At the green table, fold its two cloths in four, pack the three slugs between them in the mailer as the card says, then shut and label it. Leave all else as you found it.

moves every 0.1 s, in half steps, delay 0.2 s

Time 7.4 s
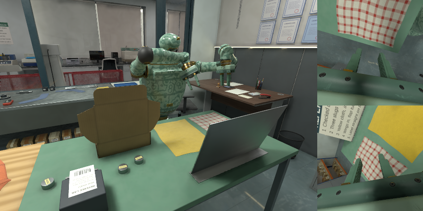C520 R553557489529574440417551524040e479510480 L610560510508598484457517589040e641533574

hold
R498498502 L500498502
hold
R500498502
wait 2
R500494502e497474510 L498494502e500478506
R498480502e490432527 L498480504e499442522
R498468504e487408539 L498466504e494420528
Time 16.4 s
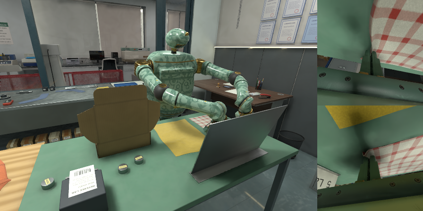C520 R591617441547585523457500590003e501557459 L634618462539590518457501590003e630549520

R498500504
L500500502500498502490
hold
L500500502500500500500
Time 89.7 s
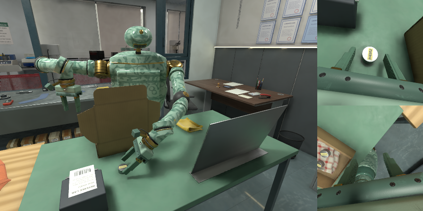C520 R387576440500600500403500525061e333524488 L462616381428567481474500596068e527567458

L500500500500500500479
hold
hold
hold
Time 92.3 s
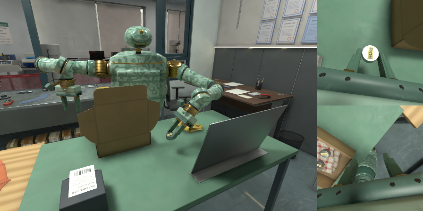C520 R387576440501600500403501525061e333524488 L513595416440577479467500594039e586557487

L493484604507498486500
L483488597509498483500
L472490584510500477500
L463492576512500473500
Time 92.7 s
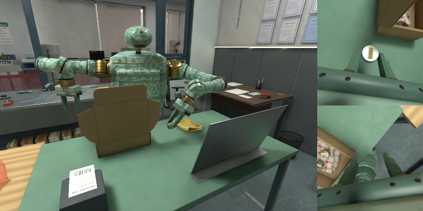C520 R387576440500600500403500525061e333524488 L513592437448584481464500593039e593552496

L454494565512500469500
L446494555512498467500
L437494540510498473500
L430492525507498478500
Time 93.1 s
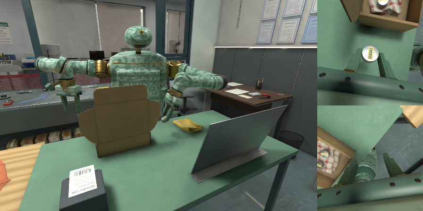C520 R387576440500600500403500525061e333524488 L503591450468594488463499593039e587548484

L421494511503498488500
L410494496
L401494479498498506500
L394494467495496514500
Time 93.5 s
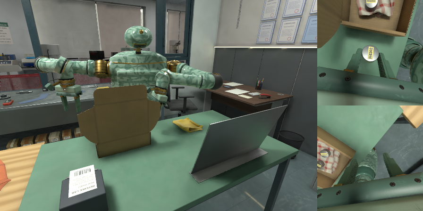C520 R387576440500600500403500525061e333524488 L487590453477597490462500592039e570544467

L391494459493496518500
L391494457491496517500
L393498459491496517500
L400508463493496518500e429542485
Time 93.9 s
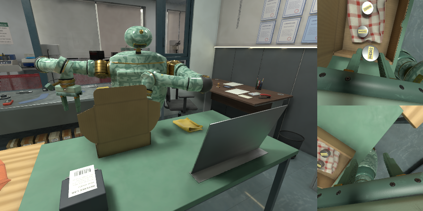C520 R387576440500600500403500525061e333524488 L464590444469594486459500591039e552546457

L428534471493498514500
L457562481495498510500
L481580491
L494582496
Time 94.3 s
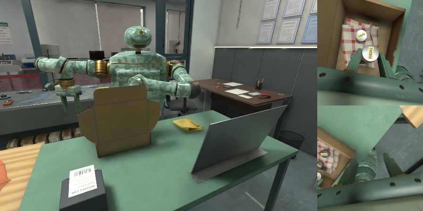C520 R387576440500600500403500525061e333524488 L448597438462591482457500590039e540556456

L500572500
L502556500500500502514
L502530500
L504510500
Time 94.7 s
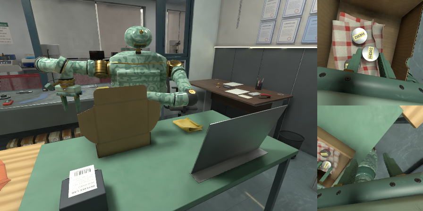C520 R387576440500600500403500525061e333524488 L447612438461590482457500590053e540566460

hold
hold
hold
L500452500
L504408502
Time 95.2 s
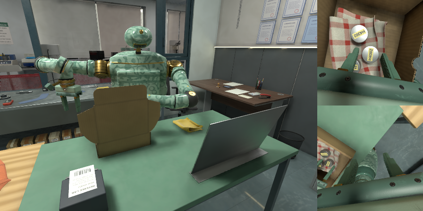C520 R387576440500600500403500525061e333524488 L448614438460590481457500590053e540567460

L517398509500502496500
L537418519503502492497
L564444532507504488500
L587466542509504485495
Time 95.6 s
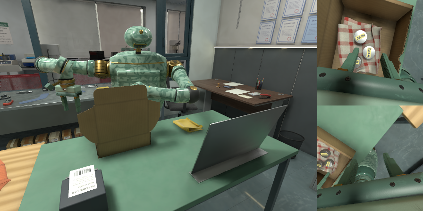C520 R387576440500600500403500525061e333524488 L450597439462590482458500591053e543554456

L603480549511504483500e571460517
L609486551511504481500e574464525
L611490548511504481500e578466533
L611494544509504481500e580468539
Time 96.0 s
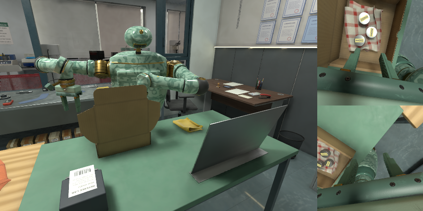C520 R387577440501600500403501525061e333524488 L468590448470595488460499592047e558546460

L614498540509504483500
L616500534509504485497
L617504526509504487500
L617508522509502487500
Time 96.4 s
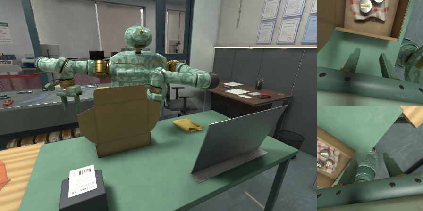C520 R387577440501600500403501525061e333524488 L491589456481598494462498592046e575540470

L619510518507502488500
L619512516507502488500
L619512514507502488500
L619512514507502488500
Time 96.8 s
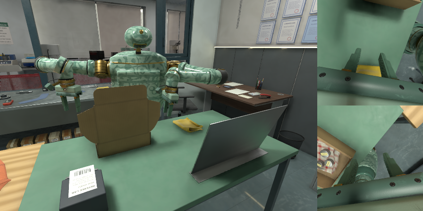C520 R387576440501600500403501525061e333524488 L516591460489599499463497593044e591539488

L619512514505502488500
L611512513505502490500
L572508509
hold
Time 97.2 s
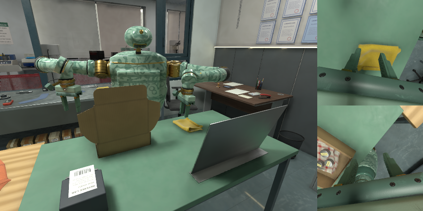C520 R387576440501600500403501525061e333524488 L540593464496600504464495593044e600538508

L504500500
hold
L502506500500500498503
L510536497500496498500
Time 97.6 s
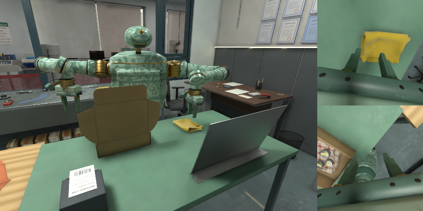C520 R387577440501600500403500525061e333524488 L546594464497600505465495593044e601538511

L518570493500490500500
L520578495500490500500
L516570497500492500500
L508556499
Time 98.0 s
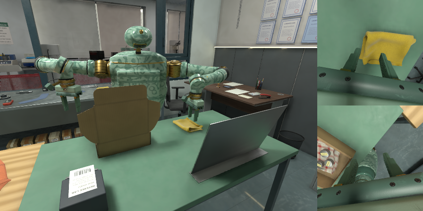C520 R387576440500600500403500525061e333524488 L549604463498600505461495592047e601541512

L502546500
L502540500
L502536500
L500522500
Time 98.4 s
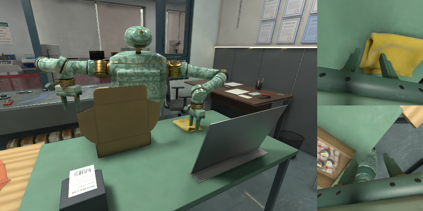C520 R387576440500600500403500525061e333524488 L551615463498600505459494591047e600545511

hold
hold
hold
hold
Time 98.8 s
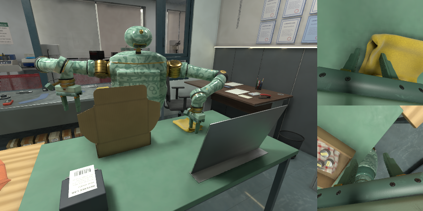C520 R387576440500600500403500525061e333524488 L551619463498600505458495591046e600546511

L498506502500500502490
L498506506
L495504512500500500478
L493504516502500500500
L491504517502500502465
L495504516
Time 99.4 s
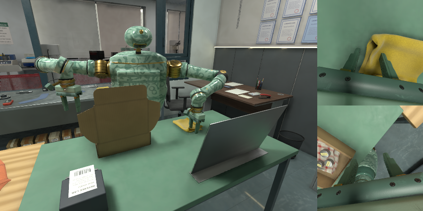C520 R387577440500600500403500525061e333524488 L550619464498600505458495591039e600546511

L495504514502500500494
L495504516502500500494
L493504516
L495504512
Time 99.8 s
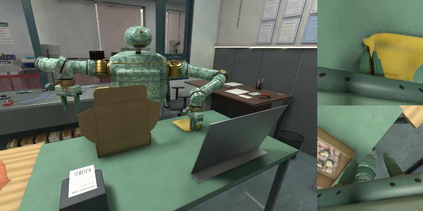C520 R387576440500600500403500525061e333524488 L549618467498600506458494591006e600545512

L498504506502500500500
L500504504502500500490
hold
hold
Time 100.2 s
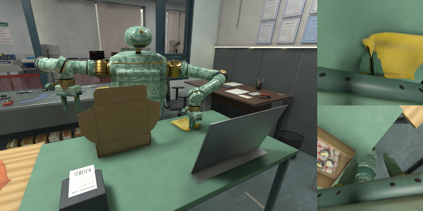C520 R387576440500600500403500525061e333524488 L548618468497600506458493591004e600545513

hold
L498468506508498505500
L495430512514498507500
L495412516518492505500
L493414522520484503500
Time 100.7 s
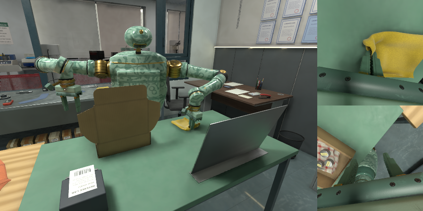C520 R387576440500600500403500525061e333524488 L548614469495599509458490590003e601543513

L490418523522476501500
L490420523524470502500
L491424517522468499500
L489428509518468499500
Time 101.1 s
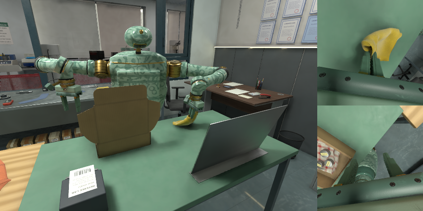C520 R387576440500600500403500525061e333524488 L546597473491597521447477581003e601538513

L488434497512468497500
L489440483508466495500
L488448467503464492500
L489454455497466492500
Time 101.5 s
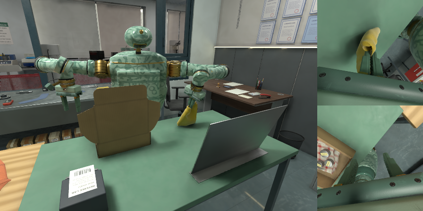C520 R387576440500600500403500525061e333524488 L544582474486595528429470564003e600534510

L490458447491466489500
L490460441489464489500
L490462437489464487500
L490462437489466487500
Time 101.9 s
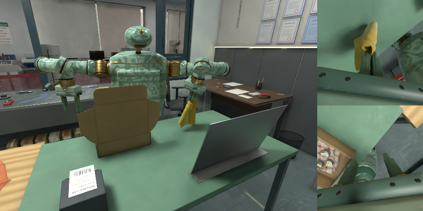C520 R387576440500600500403500525061e333524488 L542573464486597522413477544003e598530502

L490462437489466487500
L492462439489464487500
L492462439489464487500
L492462439489466487500
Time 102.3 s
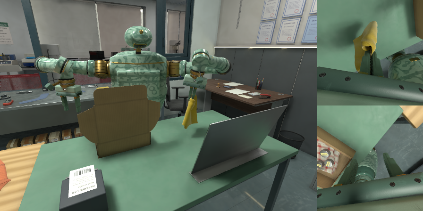C520 R387576440500600500403500525061e333524488 L540565450490599512403488522003e593524493

L492462439487466487500
L494464443489468489500
L496476466492480493500
L499490488
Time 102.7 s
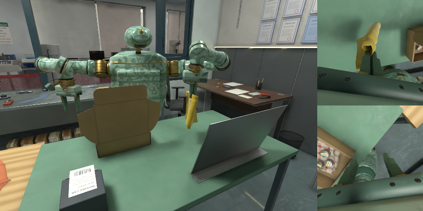C520 R387576440500600500403500525061e333524488 L539557437498600502400498497003e587517486

hold
L500500502500500500500
hold
hold
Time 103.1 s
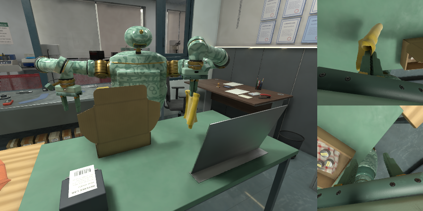C520 R387576440500600500403500525061e333524488 L538555434500600500400500491003e586516485

hold
hold
hold
hold
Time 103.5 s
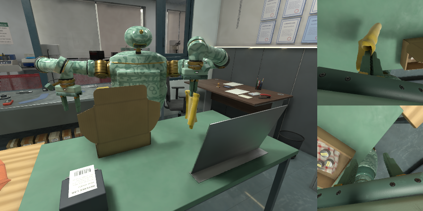C520 R387576440500600500403500525061e333524488 L538555434500600500400500491003e586516485

B499496502
B496491507
B493484511
B491478515
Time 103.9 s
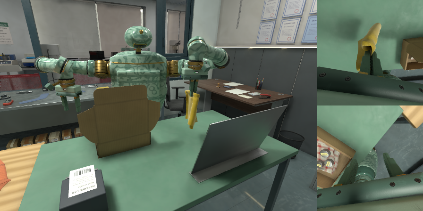C520 R387576440500600500403500525061e332524487 L538555434500600500400500491003e585516486

B489472519
B487467523
B485463526
B484459529
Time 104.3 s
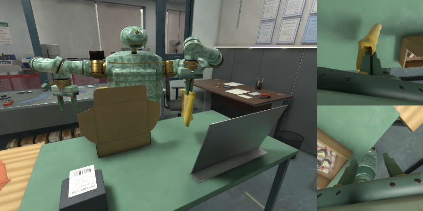C520 R380576439500600500402500519061e323524484 L532555443500600500401500485003e576516496

B483455531
B482453532
B481452533
B481452533
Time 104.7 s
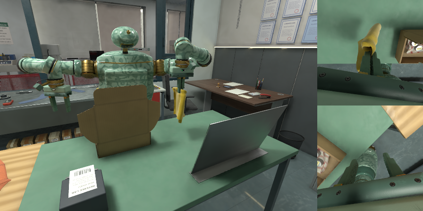C520 R372576438500600500401500512061e310524476 L523555453500600500403500477003e561516512

B482452533
B482454532
B483456530
B484459527
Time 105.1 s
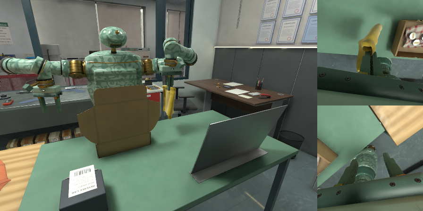C520 R362576435500600500400500502061e296524468 L510555464500600500405500468003e543516527

B486463525
B488468522
B489474518
B491480514
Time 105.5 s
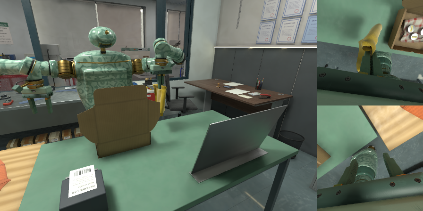C520 R353576432501600500400501494061e286524460 L498555473500600500408500461003e527516537

B494486510
B497492506
hold
hold
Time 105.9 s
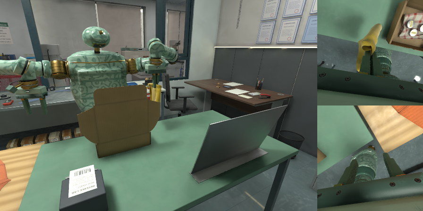C520 R349576430501600500400501490061e282524456 L493555477500600500410500457003e521516541

hold
hold
hold
hold
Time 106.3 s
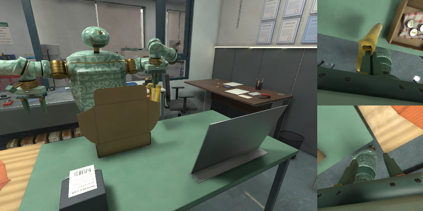C520 R349576430500600500400500490061e282524456 L493555477500600500410500457003e520516541

hold
hold
hold
hold
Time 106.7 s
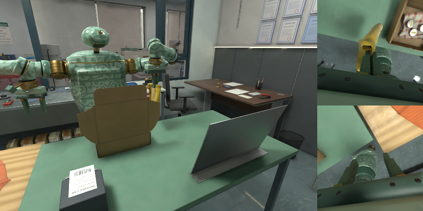C520 R349576430500600500400500490061e282524456 L493555477500600500410500457003e521516541

hold
hold
hold
hold
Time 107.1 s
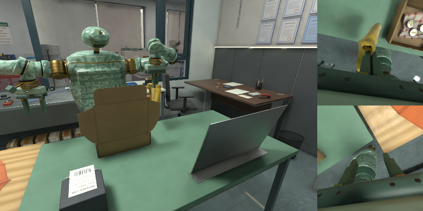C520 R349576430500600500400500490061e282524456 L493555477500600500410500457003e521516541

hold
hold
hold
hold
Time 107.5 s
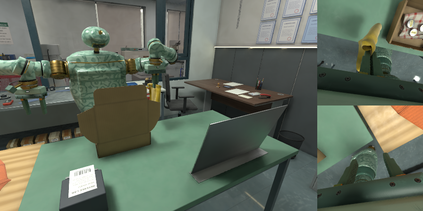C520 R349576430500600500400500490061e282524456 L493555477500600500410500457003e521516541

L468502466
L437504430
L420508410
L420508410
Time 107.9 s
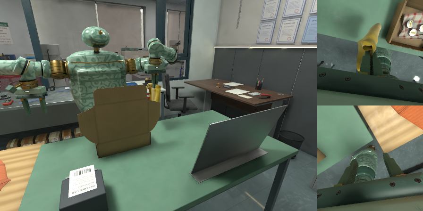C520 R349576431500600500400500490061e282524456 L487556470500600501410500457003e517515533

L422508415
L421508417
L417510420e430510415
L413514424
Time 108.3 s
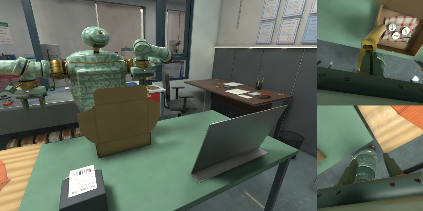C520 R349576430500600500400500490061e282524456 L473557454500600501410500457003e505513513

L410520432
L408524438
L404528443
L399532449
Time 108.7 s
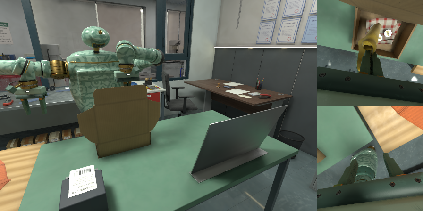C520 R349576430500600500400500490061e282524456 L455561438500600501410501457003e488516498

L403536455
L412540462
L443556476
L480570493
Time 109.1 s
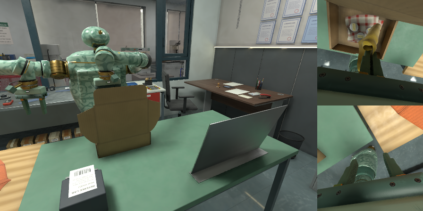C520 R349576430500600500400500490061e282524456 L435568427500600501410501457003e469520488

L520572507
L545566521
L562558528
L570552533
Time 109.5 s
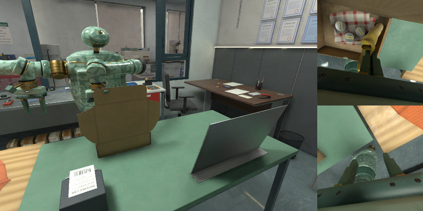C520 R349576430500600500400500490061e282524456 L433582426500600500410500457003e473528488

L572550533
L570552533
L566558530
L564560530500500500500
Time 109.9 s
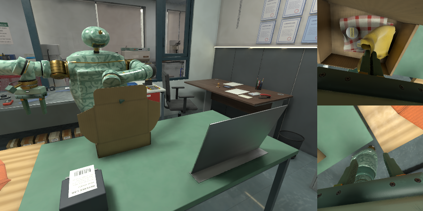C520 R349576430501600500400501490061e282524456 L447593433500600500410500457003e487535495

L562562530
L556560528500500500527
L535538516
L514512507
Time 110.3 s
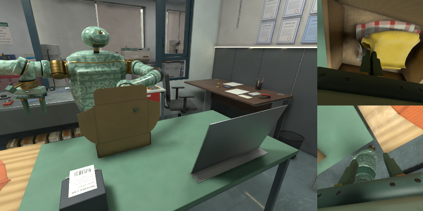C520 R349576430501600500400501490061e282524456 L461606440500600500409500457003e497543502

hold
hold
L500500500
hold
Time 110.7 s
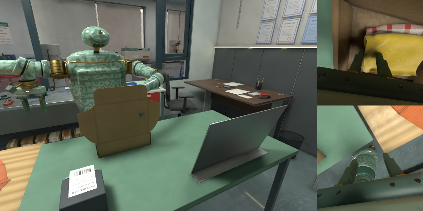C520 R349576430500600500400500490061e282524456 L464610441500600500409500457030e498544503

hold
hold
L500454500500500500507
R502498500500502500500 L502412502498502500510
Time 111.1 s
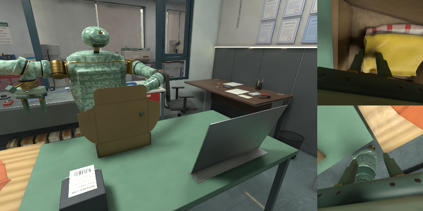C520 R349576430500600500400500490061e282524456 L464610441500600500410500457030e498544503

R508494497502508498500 L508406505494506500500
R519492491506516494500 L513428509492512501500
R529490484511526493500 L519452509488518501500
R535488480513532491500 L525470510486522501500
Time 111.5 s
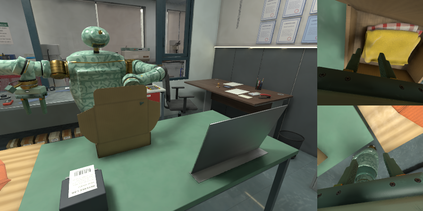C520 R351576429502600502400502496061e283523455 L465593442500600496408498461040e502535506

R538484478513534491500 L527478512484524501500
R540484477513534491500 L527480512482526503503
R540484477513534489500 L525480514482526503500
R540484479513536489500 L525480514482524503503
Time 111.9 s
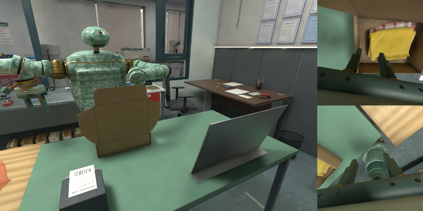C520 R359573424510599510402507521061e289522450 L471588444497599484403494479041e509535514

R540484477513536489500 L525478512482524501500e529520546
R540484477515534491500 L527478512482524501500
R540484477513534491500 L527480514482526501500
R540486477513534491500 L525480514482526503500
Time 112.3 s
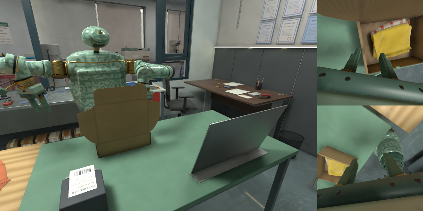C520 R367569419520597516412511546061e294522446 L476583446492596472400491498044e515539524

R538484476513534489500 L523478514482524503503
R538484476513534489500 L525476514482524503500
R540484475513536489500 L525478514482524501500
R540484475513536491500 L525478514482526501500
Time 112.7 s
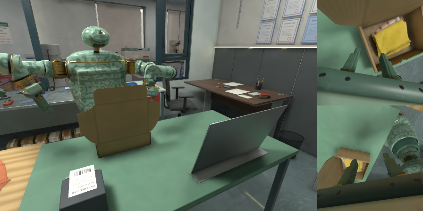C520 R376566414532593519427511567061e299522443 L481579449485591462402491517047e520541534

R540482475513534491500 L525478514482526503500
R540484475513534489500 L523478514482524503500
R540484475513534489500 L523478514482524503500
R538484474513532491500 L523478512482526501503
